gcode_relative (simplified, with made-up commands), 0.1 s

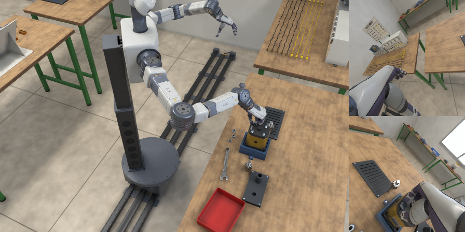R 566 -450 183, 0 0 -100, 96 -27 0, 12, tips 15 28 124, 15 66 126, 7 43 71, -10 40 62, -22 40 56. L 590 205 298, 0 0 -100, -100 0 0, 96, tips 15 12 123, 21 -106 124, 4 -106 125, -13 -107 122, -28 -104 102. Base. Camera 9 -1438 1372, 9 68 -73, 99 -17 -3

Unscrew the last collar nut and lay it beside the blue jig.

T1 G91 G1 X0.0 Y0.0 Z0.0 A0.0 B-0.1 C-12.0 S11.2
T1 M100 (middle) -0.5 0.3 1.0
